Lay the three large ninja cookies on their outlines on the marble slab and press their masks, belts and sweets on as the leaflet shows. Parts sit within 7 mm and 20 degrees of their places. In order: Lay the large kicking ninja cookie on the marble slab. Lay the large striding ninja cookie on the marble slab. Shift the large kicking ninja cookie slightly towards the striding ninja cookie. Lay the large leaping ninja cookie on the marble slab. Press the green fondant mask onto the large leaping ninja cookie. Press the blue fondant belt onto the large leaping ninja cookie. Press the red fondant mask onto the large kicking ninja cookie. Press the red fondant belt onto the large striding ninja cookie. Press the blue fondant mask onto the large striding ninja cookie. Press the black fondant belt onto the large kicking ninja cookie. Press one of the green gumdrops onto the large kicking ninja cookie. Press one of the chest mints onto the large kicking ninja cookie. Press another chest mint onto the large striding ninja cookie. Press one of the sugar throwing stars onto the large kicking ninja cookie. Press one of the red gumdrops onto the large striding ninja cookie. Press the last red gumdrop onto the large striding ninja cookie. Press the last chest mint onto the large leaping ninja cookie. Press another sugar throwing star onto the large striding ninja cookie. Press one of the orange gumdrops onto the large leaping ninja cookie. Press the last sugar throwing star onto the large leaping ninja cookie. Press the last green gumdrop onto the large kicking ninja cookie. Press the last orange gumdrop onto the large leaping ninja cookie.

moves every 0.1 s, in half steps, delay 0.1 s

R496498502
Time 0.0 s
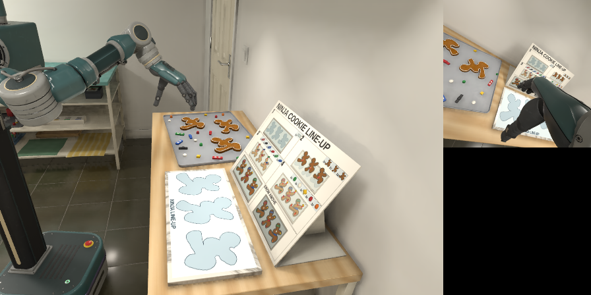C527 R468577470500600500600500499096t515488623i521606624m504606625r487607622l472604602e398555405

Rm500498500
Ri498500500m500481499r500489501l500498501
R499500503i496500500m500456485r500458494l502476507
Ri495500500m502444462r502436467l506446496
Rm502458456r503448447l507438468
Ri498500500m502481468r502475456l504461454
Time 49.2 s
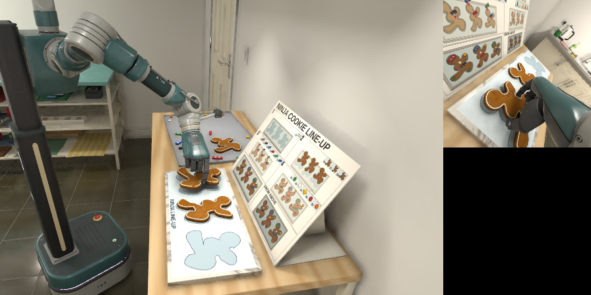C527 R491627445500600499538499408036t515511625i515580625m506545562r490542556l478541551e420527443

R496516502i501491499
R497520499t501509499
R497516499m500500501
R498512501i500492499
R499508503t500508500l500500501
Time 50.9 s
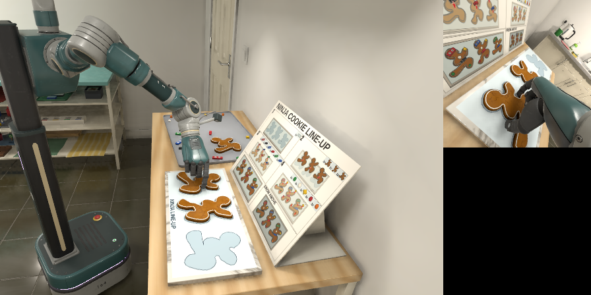C527 R491630445500600499538499408044t515506625i515586625m506544564r490543557l478541552e421529443

Rm500500506l501497504
Rt500497500i500503500m500499505r500500504l501499503
R498494501t500493500i500507500r500500502l501499503
R498490501m500500502r500500502
R497482503l500500502
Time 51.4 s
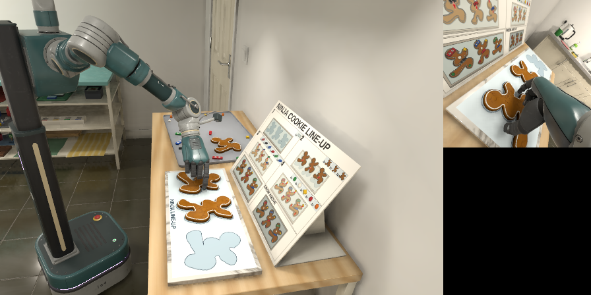C527 R491630445500600499538499408053t515500625i515593625m506543573r490541564l479539558e421529443

R497472503500498500500
R501458511500492500500
R504450522500484500500
R510452546500470500500
R515458566502458499500
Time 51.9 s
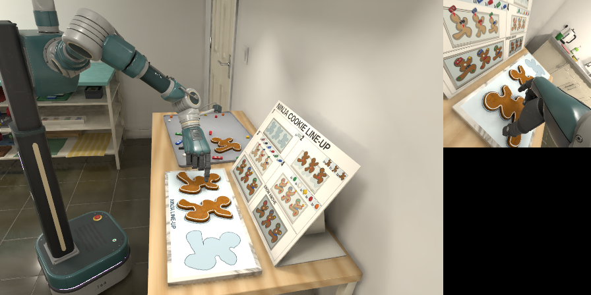C527 R492622447500600499543499410059t515496625i515597625m506544574r490541566l478539560e418524443

R519468579502448499500
R522478585500442500500
R521486587500440500500
R522490589500440500500
R521492587502440499500
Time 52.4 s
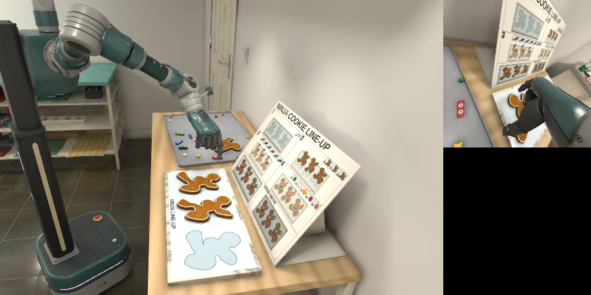C527 R497615467500600499579499439059t515496625i515597625m506544574r490541566l478539560e417523443

R521496587502440499500
R522500589502440499500
R522502589502440499500
R521504587502440499500
R521506587502440499500
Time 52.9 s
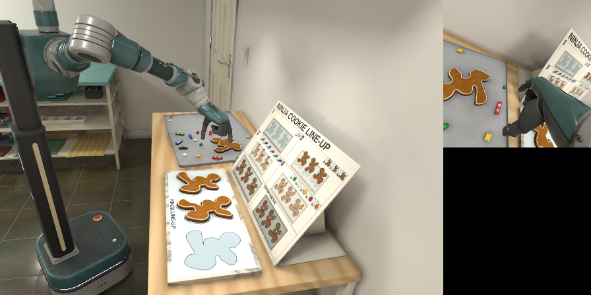C527 R504614490500600500599500488059t515496625i515597625m506544574r490541566l478539560e422529443

R520512586502440499500
R519516584500442500500
R517522576500448500500
R515530566502456499500
R508538547502468499500
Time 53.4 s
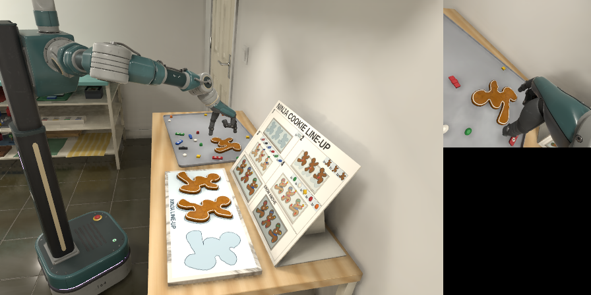C527 R510618511500600500592500539059t515496625i515597625m506544574r490541566l478539560e430545446

R505542529502480499500
R500536513500490500500
R497528503499496498500
R496514502
hold
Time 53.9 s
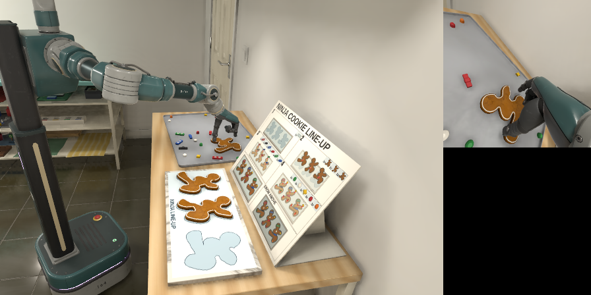C527 R512627518500600500584500554059t515496625i515597625m506544574r490541566l478539560e434557449

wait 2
R497498499
hold
R497508497500498500500
R498516496500496500500
R498522496
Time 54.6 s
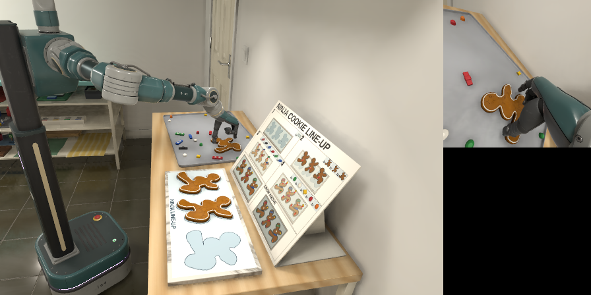C527 R512629518500600500584500555059t515496625i515597625m506544574r490541566l478539560e434558449

R499522498502498499500
R498518501
R496514502
hold
hold
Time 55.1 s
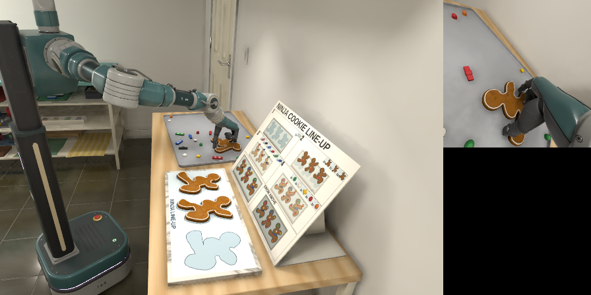C527 R512634518500600501583499556059t515496625i515597625m506544574r490541566l478539560e434560449

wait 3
R497498497
hold
hold
R496500502
hold
Rt500502500i500496500
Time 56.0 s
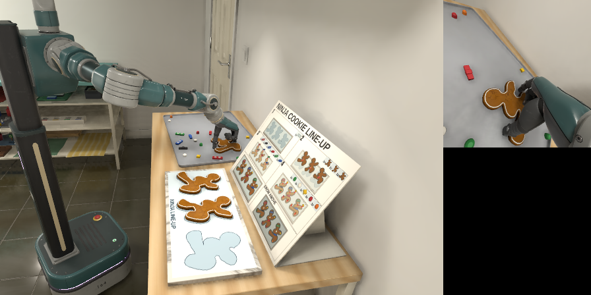C527 R512634517500600501583499556059t515496625i515597625m506544574r490541566l478539560e434560449

Rt500504500i500494500
hold
Rt500505500i500494500
Rt500505500i500494500
Rt500505500i500494500
Rt500505500i500493500
Rt500505500i500493500
Rt500505500i500494500
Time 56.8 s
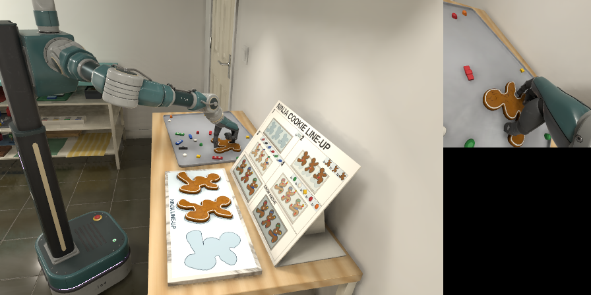C527 R512634517501600501583499556048t515503624i515587625m506544574r490541566l478539560e434560449

Rt500505500i500494500
Rt500505500i500494500
Rt500505500
Rt500505500i500495500
Rt500502500i501497500
Rt500506500i501493500m500500498r500500499l501501498
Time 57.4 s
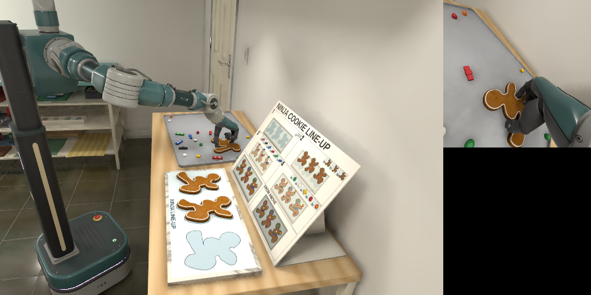C527 R512634517501600501583499556039t515508624i514580625m506544574r490541566l478539560e434560449

Rt501510500i502489499m500500497r500500497
Rm500500497l501500497
Rt501511500i501489499m500500497r500500497l501500497
Rm500500497r500500497
Rm500500497l500500498
Rm500500497r500500497l500500498
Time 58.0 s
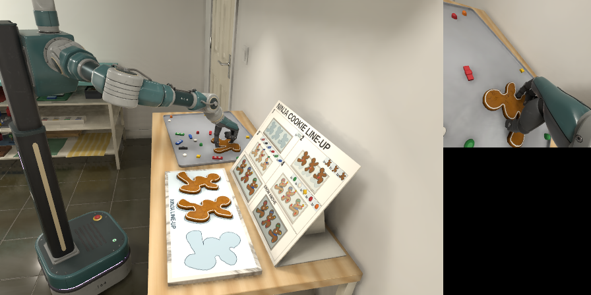C527 R512634517501600501583499556037t515509625i515579625m506544569r490541561l479539556e434560449

R496500500
R495488498m500500497r500501497l500501498
R494472496
R488456484499506498500m500500497r500501498l500501498
R479448468499512498500
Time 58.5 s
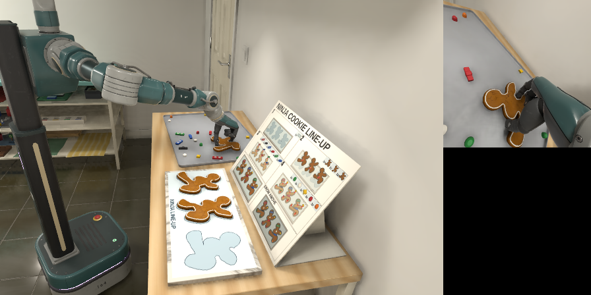C527 R511631517500600501583499555037t515509625i515578625m506544565r490541558l478540553e434558449

R467452443500520500500
R460458424500528500500m500501499r500501499l500501499
R454466406500536500500
R453470398500538500500
R455476393500540500500
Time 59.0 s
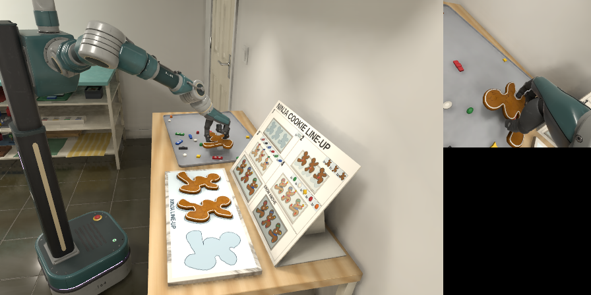C527 R503620498501600501594498535037t515509625i515578625m506545563r490542556l478542551e425531445

R460480391500540500500
R465484391500540500500
R468486389498540501500
R473488389498540501500
R477488389498540501500
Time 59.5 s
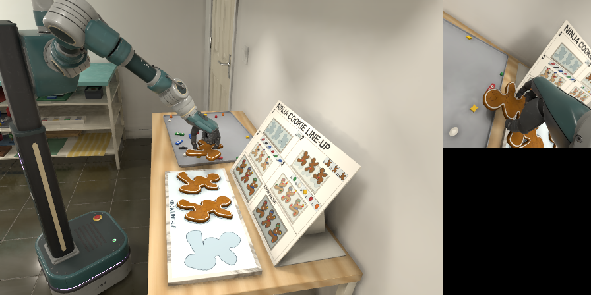C527 R493616470502600500600498500038t515509625i515578625m506545563r490542556l478542551e410517441

R482490389498540501500
R486492390500542500500
R493494389500542500500
R499494388498540501500
R503494388498540501500
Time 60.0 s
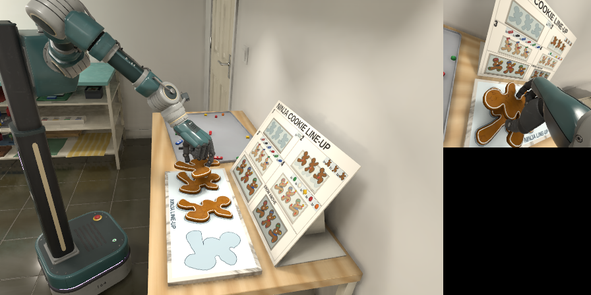C527 R490614440502600501593499463038t515509625i515578625m506545563r490542556l478542551e403512440

R506496389498540501500
R510498389498540501500
R517500389500540500500
R521502389499540498500
R524504390497540499500
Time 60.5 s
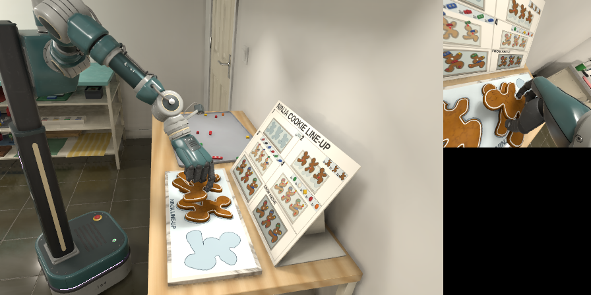C527 R493613410501600500574500433038t515509625i515578625m506545563r490542556l478542551e407515441

R528508390498540501500
R533512394498538501500
R533520405497534499500
R530526422497530499500
R520536444497522499500
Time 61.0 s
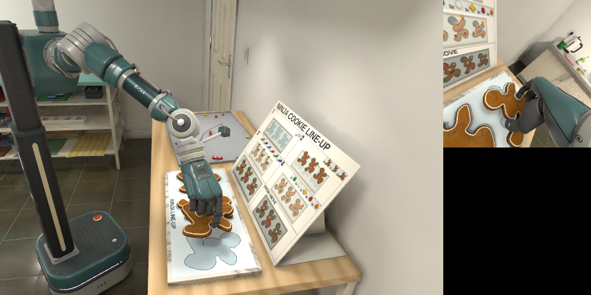C527 R501617383501600500548499412038t515509625i515578625m506545563r490542556l478542551e417533439

R514540465498514501500
R507536486
R502528499
R496514502
R495504504499500498500
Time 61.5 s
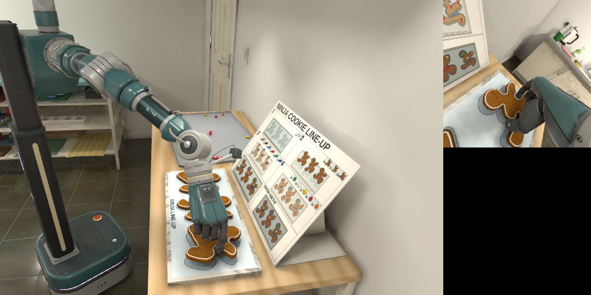C527 R504626376500600499540499408038t515509625i515578625m506545563r490542556l478542551e426549442

hold
hold
hold
hold
R494496507
R493496510
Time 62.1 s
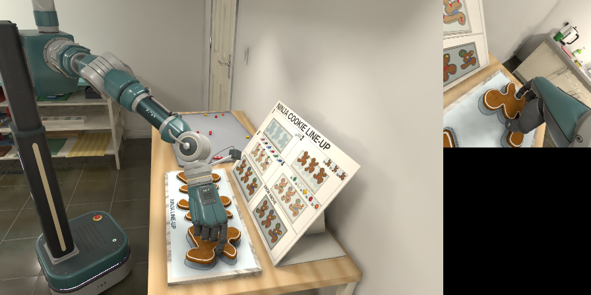C527 R504627376501600499540499408038t515509625i515578625m506545563r490542556l478542551e427550442

hold
hold
hold
R496506506
R496516506500498500500t500510499i501491499r500501499
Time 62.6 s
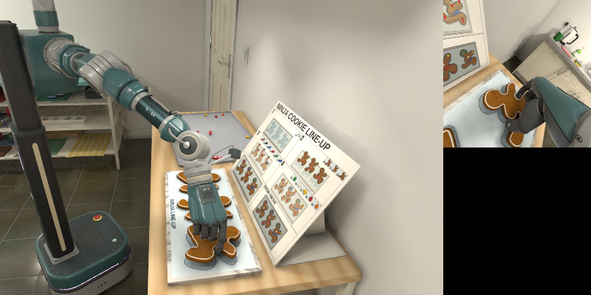C527 R504626376501600499540499408038t515509625i515578625m506545563r490542556l478542551e426549442

R496520506t500509499
R496516506i501492499
R496512506t500508500
R494508507r499500501
Rm500500501
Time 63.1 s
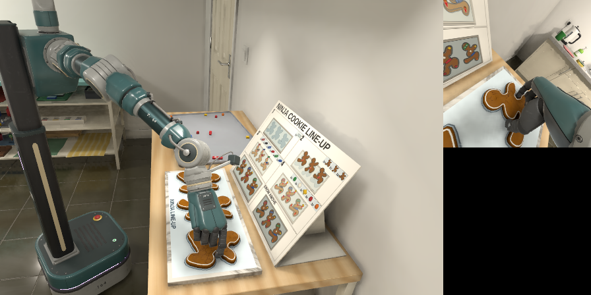C527 R504631376501600499541499409038t515509624i515578625m506545563r490543556l478542551e427552443

Ri500493500l501500501
R495500504
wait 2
Rt500506500i500495500
R495498504t500502500i500498500
R495496504t500499500i500501500
R496494506t500499500i500502500
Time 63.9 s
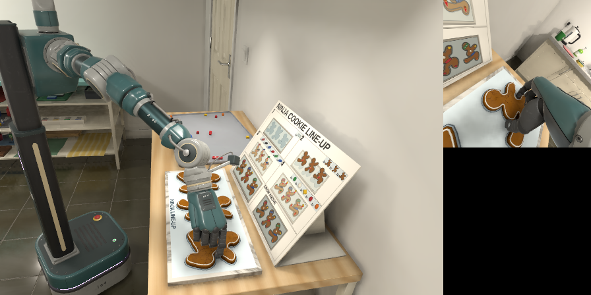C527 R504631376501600499541499409039t515508624i515579626m506545564r489543557l478542552e428552443

R494492507t500498500i500502500
R494490505t500498500i500502500
Rt500495500i500507500m500500502r500499501l500499501
Rt500494500i500511500m500499505r500498504l500498503
Rt500496500m500499507r500500504l501498503
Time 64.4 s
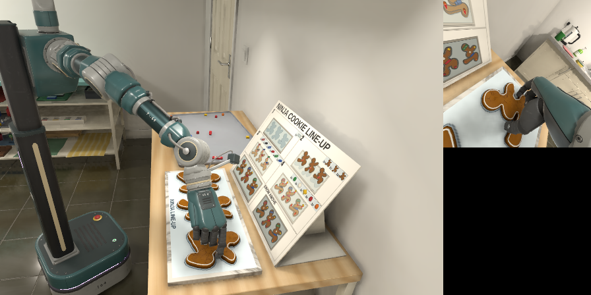C527 R504630376501600499541499409046t515504625i515584626m506545565r490542558l478541552e427551442

Rt500499500m500499507r500500504l501499505
Rt500501500m500500505r500500503
R496494506m500500503l500500504
R496490506m500500502r500500502l500500502
R495482504r500500502l500500502
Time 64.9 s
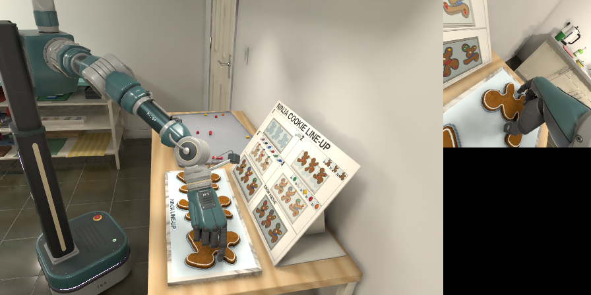C527 R504630376501600499541499409051t515502625i515592626m506544573r490542563l478539558e427551442

R495476504
R495466504r500499501
R496462506
R494466505r500499501
R495476504
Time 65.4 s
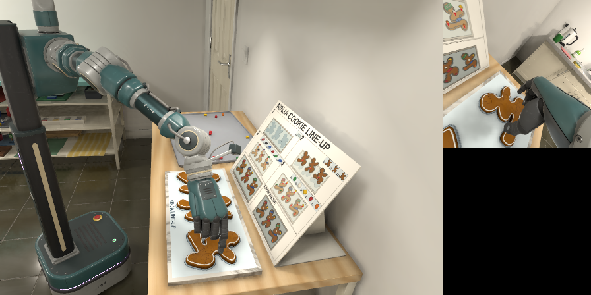C527 R504623377501600499541499409051t515502625i515592626m506544574r490541565l478539560e425547441

R497486503
hold
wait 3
Rt500497500i500504500
Rt500492500i500509500
Rt500488499i500512498
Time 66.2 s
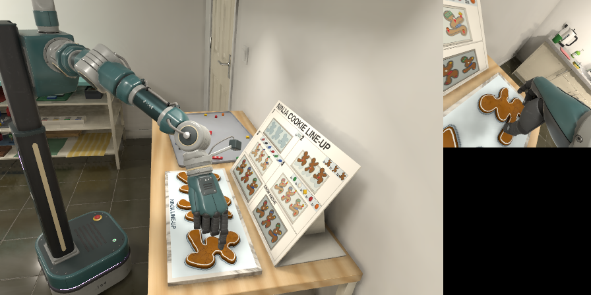C527 R504621376501600499541499409053t515500625i514594626m506544574r490540566l478539560e424545441

Rt500489498i501509498
hold
hold
hold
hold
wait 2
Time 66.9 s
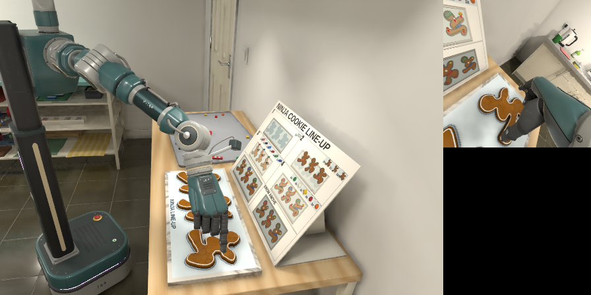C527 R504621376501600499541499409071t515488623i515603624m506544574r490540566l478539560e424545441

hold
R495496504500498500500t501502501i500499500
R497486508500496500500t500512502i499494501
R497474512500494500500t500516501i499489501
R499470527498484501500t500515498i500491500
R502472543498470501500t500510493
R506478561499458503500t500510486i500494491
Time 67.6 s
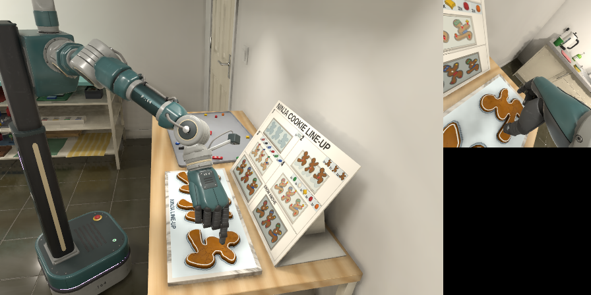C527 R504617379500600499547499411049t515503624i515591627m506544574r490540566l478539560e422541440

R507484572499450503500t501510485i500491486
R509490582499442503500t501511489i501490483
R507494587498438501500t501513494i501491489
R507496591500438500500i502490495
R503496593499438503500t500504499i501490499
